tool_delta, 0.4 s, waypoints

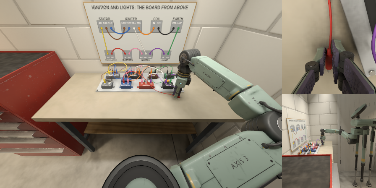R 229 421 444, 0 100 0, 41 0 91, 10. Base. Head 0 43. Camera 440, 0 68 73, 100 0 0

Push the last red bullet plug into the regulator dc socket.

R531498415488506513490 B500500500
